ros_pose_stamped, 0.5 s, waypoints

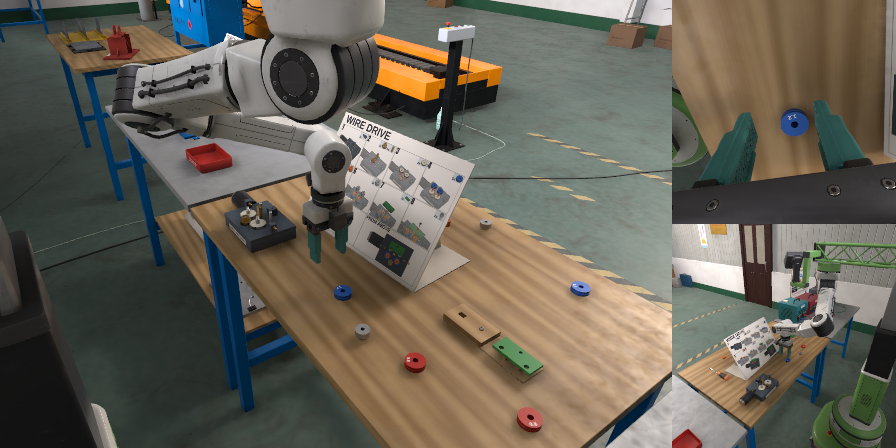R 481 227 91, 0 1 -100, 100 2 0, 54. Base. Camera 15 -512 695, 47 71 -52, 84 -55 0
pose: {position: {x: 0.4812, y: 0.2274, z: 0.0911}, orientation: {x: -0.700, y: -0.714, z: -0.001, w: 0.004}}
gripper: {position: 0.0541}
base: {forward: 0.0000, left: 0.0000, turn_left: 0.000}

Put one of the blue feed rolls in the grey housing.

pose: {position: {x: 0.4885, y: 0.1788, z: 0.0526}, orientation: {x: -0.685, y: -0.728, z: 0.000, w: 0.004}}
